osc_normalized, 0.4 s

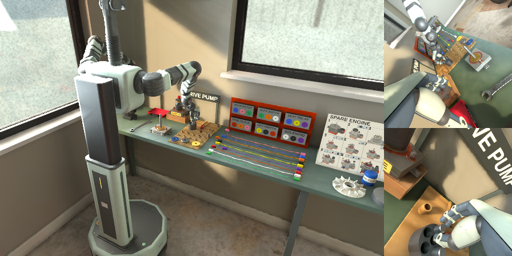R 565 -198 850, -1 1 -100, 96 -27 -2, 20, tips 12 21 105, 20 53 106, 6 54 105, -8 34 52. L 518 207 1013, 0 0 -100, -7 100 0, 81, tips 13 10 103, 18 -89 104, 3 -89 105, -11 -90 102. Base. Camera -927 -934 1638, 79 40 -46, 46 -89 2

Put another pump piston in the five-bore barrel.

[-0.003, -0.004, 0.023, 0.000, 0.001, 0.007, 0.42, -0.001, 0.016, 0.000, 0.000, 0.000, 0.000, 0.000, 0.000, 0.000, 0.000, 0.000, 0.009, 0.000, 0.000, 0.000, 0.000, 0.000, 0.000, -1.00, 0.000, 0.000, 0.000, 0.000, 0.000, 0.000, 0.000, 0.000, 0.000, 0.000, 0.000, 0.000, 0.000, 0.000, 0.000]
